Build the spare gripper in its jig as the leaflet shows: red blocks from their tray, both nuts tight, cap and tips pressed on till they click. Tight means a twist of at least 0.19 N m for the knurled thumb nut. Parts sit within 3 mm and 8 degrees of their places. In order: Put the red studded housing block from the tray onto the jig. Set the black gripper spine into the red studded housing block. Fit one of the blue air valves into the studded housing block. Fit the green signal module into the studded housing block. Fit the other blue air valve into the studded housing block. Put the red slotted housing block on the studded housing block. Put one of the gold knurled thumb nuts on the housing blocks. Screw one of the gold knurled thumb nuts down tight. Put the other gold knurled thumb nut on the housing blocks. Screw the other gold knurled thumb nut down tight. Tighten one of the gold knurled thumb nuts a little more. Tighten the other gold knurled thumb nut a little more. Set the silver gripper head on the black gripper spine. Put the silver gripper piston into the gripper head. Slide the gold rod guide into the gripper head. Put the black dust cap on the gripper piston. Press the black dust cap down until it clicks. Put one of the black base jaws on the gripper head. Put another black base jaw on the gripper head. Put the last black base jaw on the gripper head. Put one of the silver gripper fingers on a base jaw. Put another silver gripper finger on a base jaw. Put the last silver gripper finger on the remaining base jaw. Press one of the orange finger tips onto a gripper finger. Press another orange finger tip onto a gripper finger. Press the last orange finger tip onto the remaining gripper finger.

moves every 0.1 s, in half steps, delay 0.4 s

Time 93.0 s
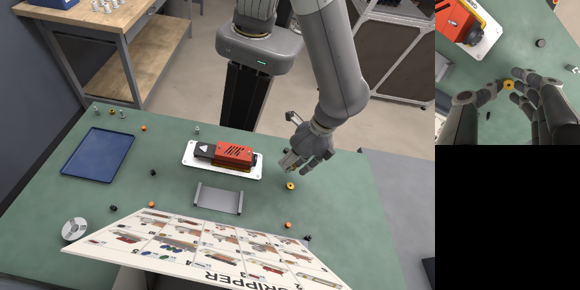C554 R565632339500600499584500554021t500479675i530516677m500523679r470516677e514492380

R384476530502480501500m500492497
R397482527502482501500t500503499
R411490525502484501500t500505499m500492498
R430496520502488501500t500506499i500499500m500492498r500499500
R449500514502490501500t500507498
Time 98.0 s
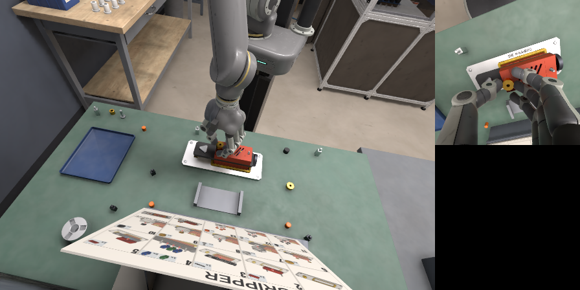C554 R517633353500600500567500426021t500478676i530516677m500522678r470516677e502480403

R502502501500604500500
R502502501500604500500
R502502501500606500500t500504499i500499500m500492498r500499500
R502502501500606500500t500505498
R502502501500604500500
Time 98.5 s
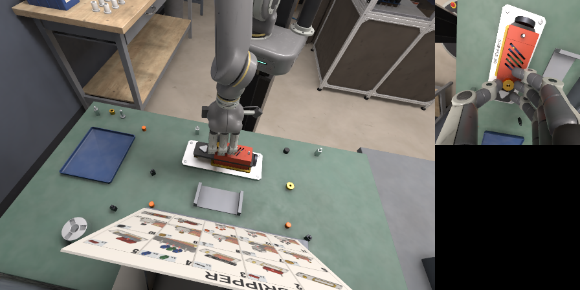C554 R517633353500600500475500403021t500478676i530517677m500523678r470517677e511477400

R502500501500604500500
R500500500500606500500t500504499e526498492
R500502500500604500500
R500502500500604500500
R500500500500604500500
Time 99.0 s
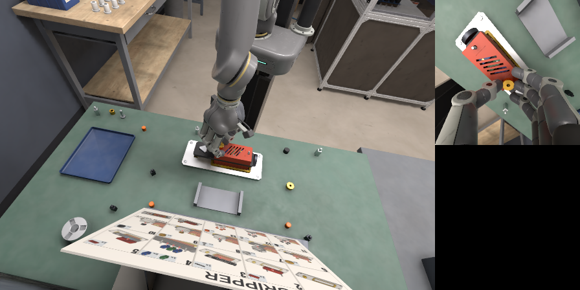C554 R517633353500600500409500460021t500478675i530516677m500523678r470516677e520476398

R500502500500604500500
R500502500500602500500m500493499
R500500500500600500500
R500502500500592500500r500501500
R500502500500576500500t500504499i500501500m500494498e520502493
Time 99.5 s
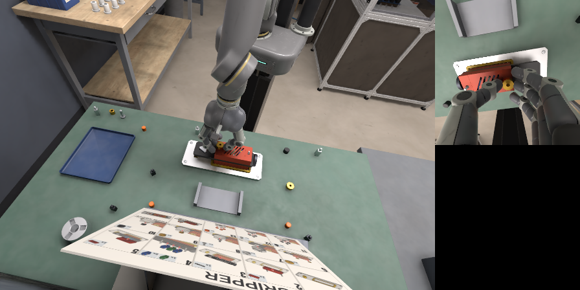C554 R517633353500600500423500564021t500478676i530516677m500522678r470516677e528476395

R500502500500544500500
Rt500503499
hold
Rt500504498
Rt500503499m500495499
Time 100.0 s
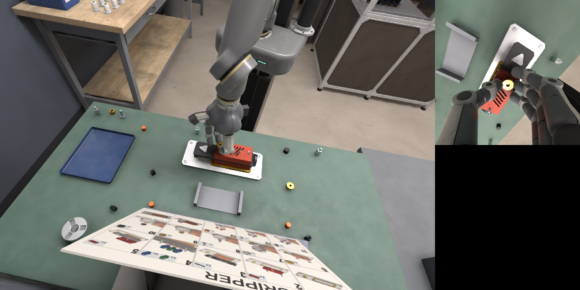C554 R517633353500600500478500598021t500478676i530517677m500522678r470517677e535476394

R500502500500502500500t500501500m500498500
R500500500500504500500t500499500i500501500m500501500r500501500
R500500500500504500500t500498500i500502500m500502500r500502500
R500502500500500500500t500496500i500504500m500503500r500504500
R500502500500470500500t500495500i500505500m500504500r500505500
R500500500500434500500t500495500i500507501m500505500r500507501
R502498501500410500500i500506501m500502500r500506501
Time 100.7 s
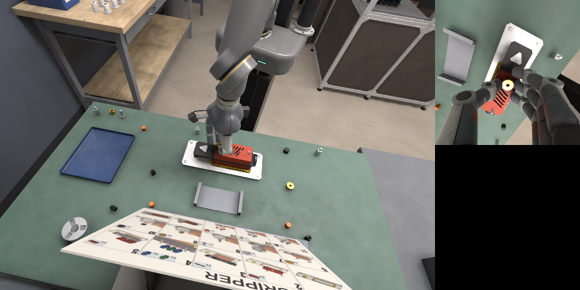C554 R517633353500600500481500598023t500477676i530517677m500523679r470517677e535476394

R502498501500398500500
R502500501500396500500i500503500r500503500e464500511
R500500500500396500500
R499500502500396500500r500501500
R500500503500394500500
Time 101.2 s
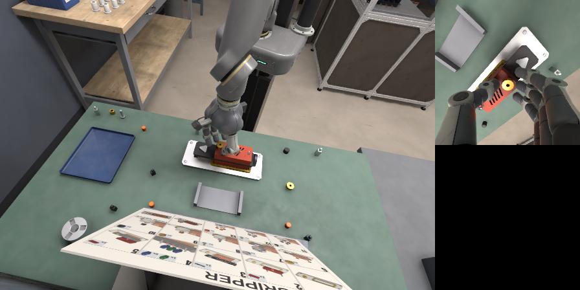C554 R518634353500600500434500575033t500471676i530525678m500528679r470525678e530476395

R500500503500394500500
R499500502501396498500
R499500502501396498500
R499500502500396500500e460506510
R499500502500396500500
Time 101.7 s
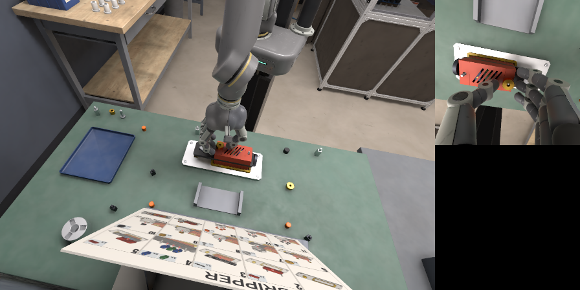C554 R518634353499600500401499483034t500471676i530527678m500527679r470527678e522476398

R497500500501396498500
R498500499501396498500
R499500502500394500500
R499500502500394500500
R498500499500396500500
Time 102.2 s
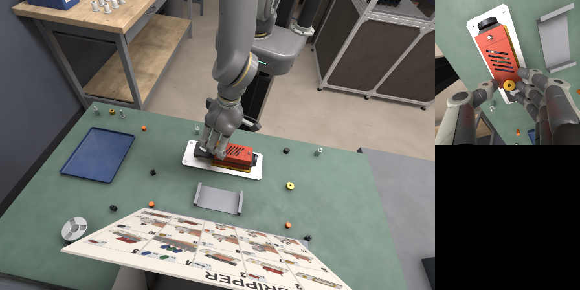C554 R517633354500600500471500404034t500471676i530527678m500527679r470527678e512477400

R497500498500396500500
R498500499500396500500
R500500500500394500500
R500502500500394500500e458518509
R498500499500396500500
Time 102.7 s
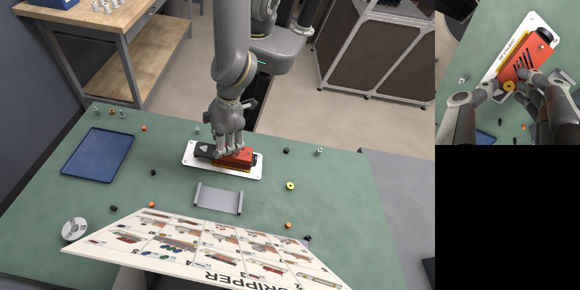C554 R517633354500600500566500425034t500471676i530527678m500527679r470527678e503480403

R498500499502396501500
R501500498502398501500
R502500497500400500500
R501500498500408500500
R500500500500420500500
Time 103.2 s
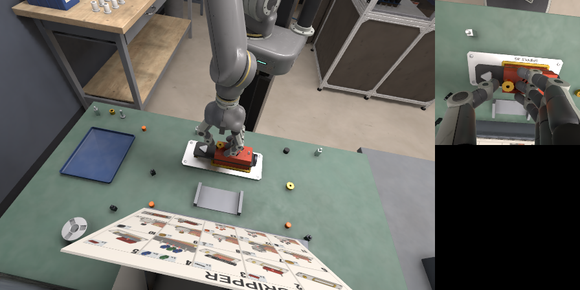C554 R517633353500600500600500506034t500471676i530527678m500527679r470527678e493484405

R500500500500452500500
R500500500500484500500
R500500500500498500500
hold
hold
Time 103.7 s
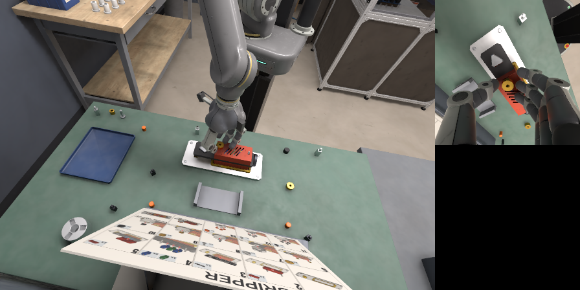C554 R517633353500600500561500579034t500471676i530527678m500527679r470527678e487487407

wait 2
Rt500506499i500496500m500494499r500496500
Rt500506499
Rt500505500i500496500m500494500r500496500
Rt500504500i500496500m500495500r500496500
Rt500504500i500496500m500501500r500496500
Rt500501500i500500501m500498499r500501500
Rt500505498i500499499m500495498r500499499
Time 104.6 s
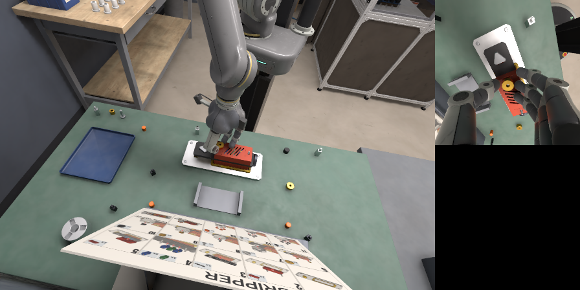C554 R517634353500600500559500581024t500475675i530524678m500523678r470524678e487487407

Rt500510496i500497498m500492497r500497498
R500500500500504500500t500512495i500495497m500491497r500494498
R501500498500512500500i500496499m500491498
R500498500500528500500e502500501
R502498501500552500500t500510497m500490497
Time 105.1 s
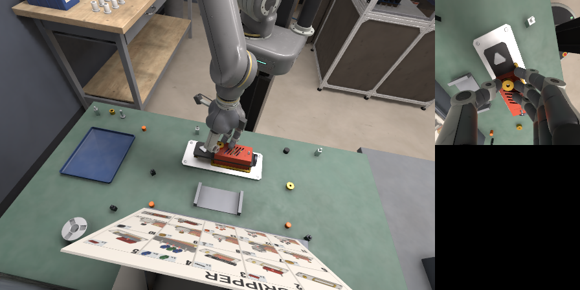C554 R517634353500600500559500580021t500478675i530520677m500522678r470520677e487487407

R502498501500576500500i500499500m500489497r500499500
R502498501500592500500i500499500
R499498502500598500500r500499500
R500498503500600500500i500499500m500488497
R500498503500602500500
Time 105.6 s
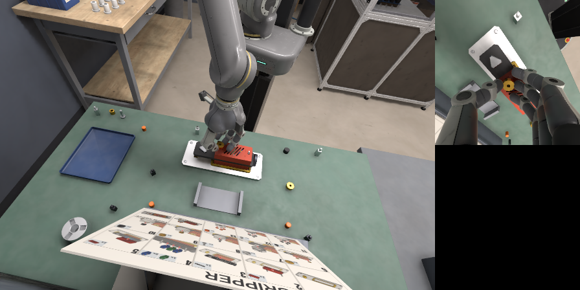C554 R517634353500600500590500544020t500479675i530516676m500523678r470516676e489486406

R502500501499602502500t500509497
R502500501499600502500t500508498m500489497e529488492
R502498501500600500500
R499498502500602500500t500507498i500501501r500501501
R500500500500602500500m500491498
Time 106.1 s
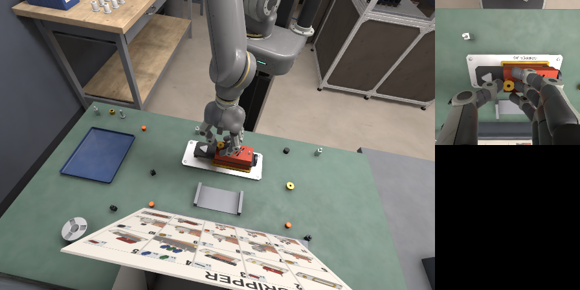C554 R517634353500600500591500459020t500480675i530515676m500523679r470515676e499481404

R502500501500600500500t500505498i500502501r500502501
R502500501500600500500t500504499m500492498
R502500501500602500500t500503499m500492498r500502501
R500500500500602500500t500502499i500502501m500493498
R500500500500600500500i500502500
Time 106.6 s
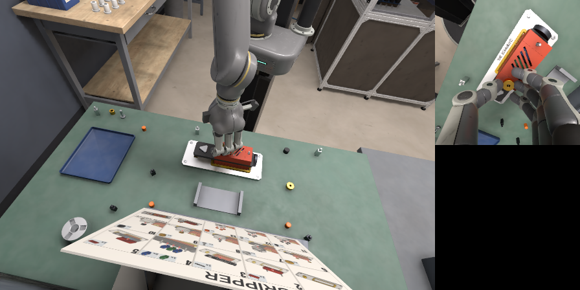C554 R517633353500600500518500402021t500479676i530517677m500523679r470516677e507478401

R501500498500600500500t500502499r500501500
R501500498500602500500i500501500
R502498501500602500500t500504499m500492498
R500500500500600500500t500505498i500499500r500499500e525498494
R501500498500600500500t500506498
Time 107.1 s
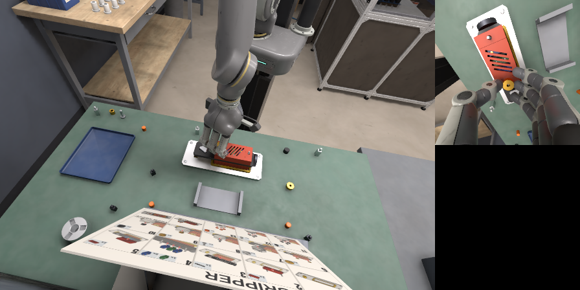C554 R518634353500600500429500430021t500478676i530519677m500523679r470518677e516477399

R501500498500600500500i500498500m500491498
R500500500500600500500m500491497
R500498500500600500500m500492498
R500500500500600500500t500505499
R500500500500596500500t500504499i500501500m500493498
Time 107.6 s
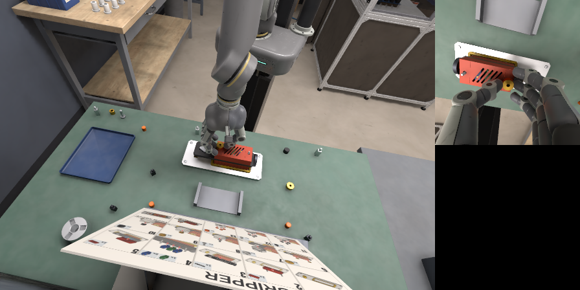C554 R518634353500600500402500520021t500478676i530518677m500523679r470518677e525476397

R500498500500586500500r500501500e522502494
R500500500500564500500t500503499
R500500500500530500500i500501500
Rm500494498
Rm500493498
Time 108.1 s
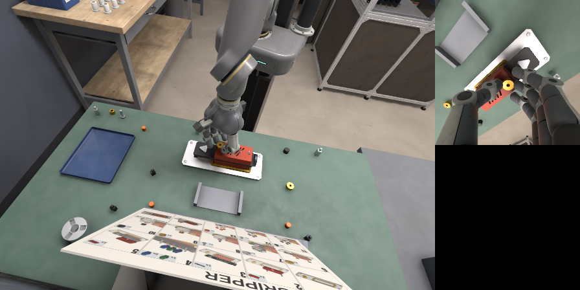C554 R518633353500600500462500593021t500478676i530518677m500522679r470518677e532476395

hold
R500500500500502500500t500502499m500496499
R500500500500504500500t500501500m500499500
R500500500500506500500t500499500i500501500m500501500r500501500
R500500500500506500500t500497500i500503500m500503500r500503500
R500500500500490500500t500496500i500505500m500504500r500505500
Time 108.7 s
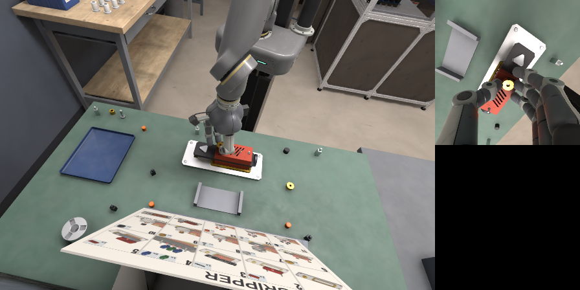C554 R517633353500600500469500595021t500478676i530519677m500522679r470518677e534476394

R500500500500456500500t500493499i500507500m500506499r500507500
R500498500500426500500m500503499
R499498502500408500500t500497500m500501499r500504501
R500500503500400500500
R502500501500398500500i500501501
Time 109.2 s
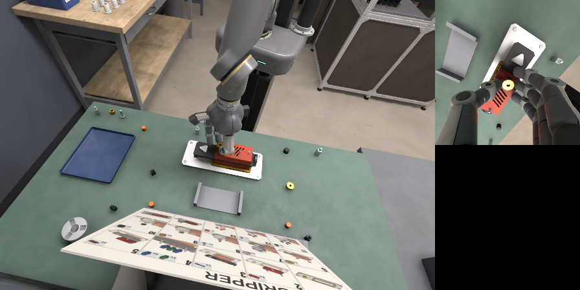C554 R518634353500600500459500591030t500474676i530523677m500527679r470523677e533476394

R502500501500396500500
R500500503500396500500e463502509
R500500503500398500500m500499500
R499500502500398500500
R499500502501398498500
